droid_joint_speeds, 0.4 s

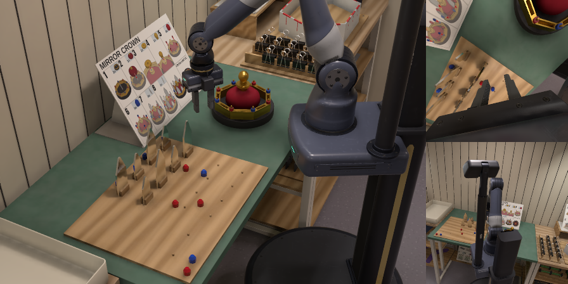R joints 7 29 104 -1 48 61, 431 -44 174, -1 -1 -100, -92 -40 1, 34. Torso joints 578. Base. Camera 455 1448 1119, -3 -81 -59, -100 4 -1

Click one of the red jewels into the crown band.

[-0.31, 0.27, -0.17, 0.00, -0.11, -0.41, 0.69, 0.000, 0.000, 0.000, 0.000]
